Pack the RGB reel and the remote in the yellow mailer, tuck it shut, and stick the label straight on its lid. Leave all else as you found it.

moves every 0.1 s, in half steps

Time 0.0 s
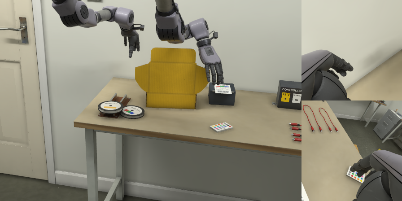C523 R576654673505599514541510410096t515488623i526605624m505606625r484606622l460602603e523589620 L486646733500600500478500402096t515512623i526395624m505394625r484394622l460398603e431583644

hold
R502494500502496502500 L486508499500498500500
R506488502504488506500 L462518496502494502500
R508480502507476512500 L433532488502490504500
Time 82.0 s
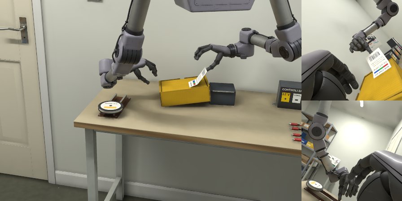C523 R568646696430569480430429499060t515509624i524584625m505584625r486585621l464585610e647609638 L508664700572567519435574483037t512490626i522438625m505438625r488437622l469437610e483615627

L435438478t503491498i501489500m500489500r499489500l498492500
L447450481t502499499i501489500m500489500r499489500l498490500
L463464486t500506500i501489500m500489500r499489500l497488500
Rt500499500 L482482493t500509500i501489500m500489500r499489500l497487500
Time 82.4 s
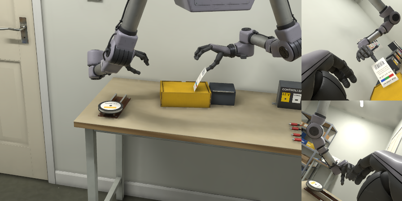C523 R568646696430569480430429499060t515509624i524584625m505584625r486585621l464585610e647609638 L496653696572567519435574483045t515483624i523423625m505424625r487423622l466425610e476614620

Lt500508500m500492500
hold
Rt501499500 Lt500502500
hold
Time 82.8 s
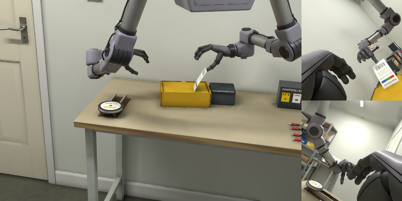C523 R568646696430569480430429499061t515508624i524584625m505584625r486585621l464585610e647609638 L496652696572567519435574483060t515491624i524416625m505416625r486416622l464416610e476613620

hold
hold
R498500502t500501500l500501500 L502500502t500499500i500501500l500499500
R482494507i500496500m500496500r500496500l500498500 L512506503t500495500i500504500m500504500r500504500l500502500
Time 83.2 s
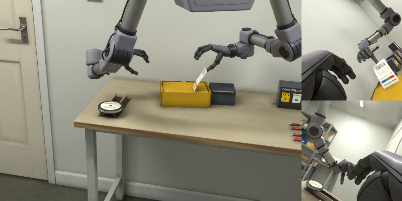C523 R567646696430569480430429500061t516508624i524584625m505584625r486585621l464585610e647609638 L496652696572567519436574483060t515491624i524416625m505416625r486416622l464415610e476613620

R461488512502500502500i500495500m500495500r500495500l501496500 L522510505t500492500i499508500m500507500r501507500l501506500
R449486515i500495500m500495500r500495500 L528514506t500490500i499510500m500510500r501510500l502509499
R445490517500502502500i500495500m500495500r500495500l501497500 L530514506t500489500i499510500m500511500r501511500l502509499
R441496519t499500500i500495500m500495500r500495500l501497500 L532514506t500490500i499510500m500511500r501511500l502509500
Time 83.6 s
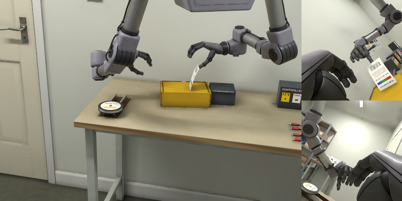C523 R557644699429568480431428499054t516509624i523578625m505578625r486579621l465581610e635614638 L502655697572567519436575483039t515480624i523427625m505426625r487426622l466425609e479614621

R443504517500500502500i500495500m500495500r500495500 L530514508t500490500i499511500m500511500r501511500l502509500
R449512515500500504500i500495500m500495500r500495500l501497500 L530514508t500490500i499511500m500511500r501511500l502510500
R463522514500500504500i500495500m500495500r500495500 L532514508t500490500i500505500m500505500r500505500l502510500
R498532508i500495500m500495500r500495500l501497500 L530514506t500496500i500505500m500505500r500505500l501505500
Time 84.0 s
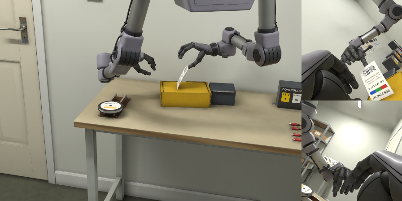C523 R547647703428566480433426500048t515509624i523571625m505571625r487572621l466577610e622617641 L508658699572567519435574483014t515468625i522439625m505439625r488439622l469437609e484615623

R524538503502500502500i500495500m500495500r500495500 L530514506t500496500m500503500l501504500
R536540500i500495500m500495500r500495500l501497500 L532516506t500497499i500503499m500502499
R532542500500502502500i500495500m500495500r500495500 L532514508500502500500t501490497i500506498m500503499
R528542500500502504500i500495500m500495500r500495500l501497500 L530514508t500499500i500501500m500501500
